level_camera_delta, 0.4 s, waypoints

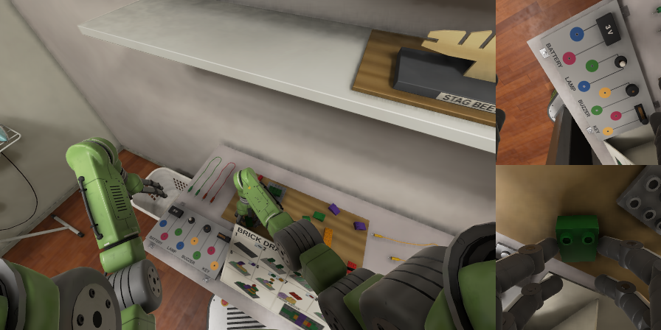R 7 865 307, 5 95 -29, 98 0 17, 29, tips 19 -22 146, 18 23 147, -18 22 147, -18 -22 147. L -357 618 286, 0 100 0, 81 0 58, 126, tips 18 74 147, 18 -74 147, -18 -74 147, -18 74 147. Base. Camera 901, 0 81 58, 100 0 0

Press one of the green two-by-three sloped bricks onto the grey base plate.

R500500500500500500481t500528487i500459477m500461479r500539480 L500500500 B500500500
